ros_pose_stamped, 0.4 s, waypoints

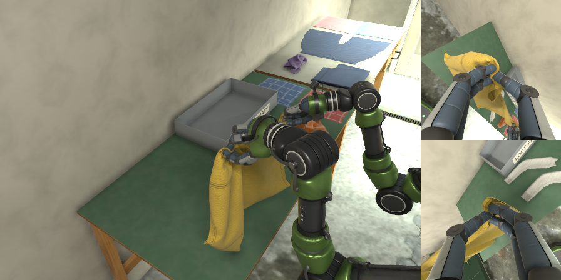R 631 -174 392, 71 -1 -70, -50 -70 -50, 0, tips 0 -8 145, 12 4 146, -12 2 147. L 636 157 490, 71 -1 -71, 57 -58 58, 0, tips 0 11 144, 12 0 146, -12 -1 145. Base. Camera 315 660 1004, 47 -62 -62, -82 -58 -4
right_pose: {position: {x: 0.6314, y: -0.1739, z: 0.3921}, orientation: {x: -0.850, y: 0.356, z: -0.359, w: 0.144}}
right_gripper: {position: 0.0000}
right_thumb: {thumb_x: 0.0000, thumb_y: -0.0077, thumb_z: 0.1450}
right_index: {index_x: 0.0115, index_y: 0.0043, index_z: 0.1461}
right_middle: {middle_x: -0.0115, middle_y: 0.0025, middle_z: 0.1468}
left_pose: {position: {x: 0.6363, y: 0.1567, z: 0.4902}, orientation: {x: 0.821, y: 0.423, z: 0.339, w: 0.180}}
left_gripper: {position: 0.0000}
left_thumb: {thumb_x: 0.0000, thumb_y: 0.0107, thumb_z: 0.1442}
left_index: {index_x: 0.0115, index_y: 0.0004, index_z: 0.1458}
left_middle: {middle_x: -0.0115, middle_y: -0.0013, middle_z: 0.1452}
base: {forward: 0.0000, left: 0.0000, turn_left: 0.000}

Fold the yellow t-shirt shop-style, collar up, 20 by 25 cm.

right_pose: {position: {x: 0.6770, y: -0.1746, z: 0.3641}, orientation: {x: -0.851, y: 0.358, z: -0.355, w: 0.146}}
right_thumb: {thumb_x: 0.0000, thumb_y: 0.0216, thumb_z: 0.1261}
right_index: {index_x: 0.0115, index_y: -0.0181, index_z: 0.1338}
right_middle: {middle_x: -0.0115, middle_y: -0.0214, middle_z: 0.1326}
left_pose: {position: {x: 0.6822, y: 0.1568, z: 0.4639}, orientation: {x: 0.822, y: 0.422, z: 0.338, w: 0.179}}
left_thumb: {thumb_x: 0.0000, thumb_y: -0.0161, thumb_z: 0.1282}
left_index: {index_x: 0.0115, index_y: 0.0222, index_z: 0.1324}
left_middle: {middle_x: -0.0115, middle_y: 0.0183, middle_z: 0.1336}
base: {forward: 0.0001, left: -0.0001, turn_left: 0.000}
